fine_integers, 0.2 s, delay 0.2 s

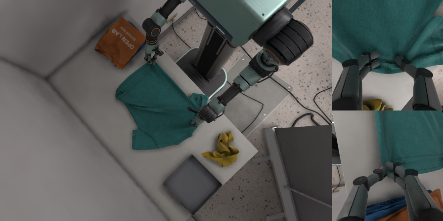R 270 -176 41, 29 28 -92, 95 0 31, 0, tips 0 -8 146, 12 3 147, -12 3 146. L 300 223 21, 7 -7 -99, -95 -32 -5, 35, tips 0 27 146, 12 -25 146, -12 -25 146. Base. Camera 496 179 1322, -7 -7 -99, -74 67 0
27042,-17595,4147,21065,22095,6401,0,0,-777,14557,1152,307,14747,-1151,285,14564,29970,22255,2097,25324,-18293,1554,3483,0,2675,14578,1152,-2516,14631,-1151,-2519,14637,0,0,0

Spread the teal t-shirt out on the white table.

27044,-17705,4161,21041,22102,6377,51,0,2094,12683,1151,-2178,13263,-1152,-1688,13393,29634,21194,3847,25336,-18267,1661,2966,0,2549,14596,1152,-2435,14661,-1151,-2438,14667,-3,4,0
